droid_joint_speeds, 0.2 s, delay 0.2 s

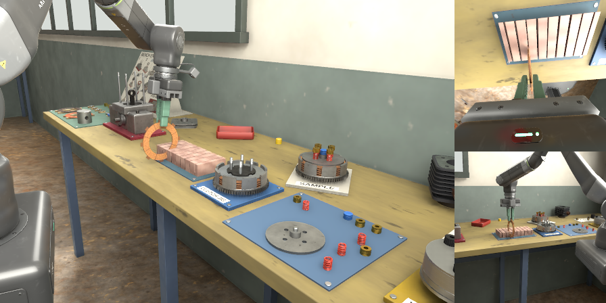R joints -52 54 65 5 67 35, 458 430 120, -13 -3 -99, 25 -97 0, 11. Torso joints 472. Base. Camera 215 -562 360, 39 87 -31, 91 -41 2

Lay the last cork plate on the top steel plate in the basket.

[0.11, 0.28, -0.49, 0.21, 0.63, -0.09, 0.90, 0.000, 0.000, 0.000, 0.00]
